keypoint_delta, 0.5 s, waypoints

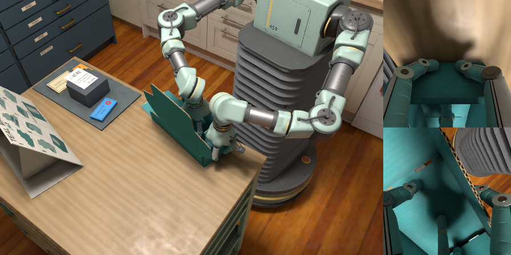R 17 1008 866, 11 97 23, 94 -2 -35, 77, tips 0 -54 146, 34 24 146, -42 12 142. L 81 1001 724, -4 100 5, -34 3 -94, 42, tips 0 25 147, 22 -12 147, -32 -20 147. Base. Camera 1031, -1 77 64, 100 1 0

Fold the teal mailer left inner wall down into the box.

R498511499515497504488500514i488496497m498503504 L499496491510498543483500466t500467481i463521473m540525476 B500500500
